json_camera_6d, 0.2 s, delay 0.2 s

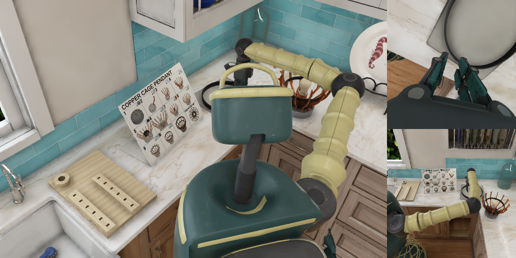R 226 -187 1720, -1 75 66, 46 -58 67, 26. Base. Camera 1143, 1 -75 -66
{"arm": {"position": [0.226, -0.187, 1.720], "rotation": [-0.888, -0.308, 0.343, 0.460, -0.585, 0.668], "gripper": 0.026}, "base": [0.000, 0.000, 0.000]}

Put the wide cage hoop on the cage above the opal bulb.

{"arm": {"position": [0.161, -0.139, 1.755], "rotation": [-0.976, -0.152, 0.159, 0.220, -0.643, 0.734], "gripper": 0.026}, "base": [0.000, 0.000, 0.000]}
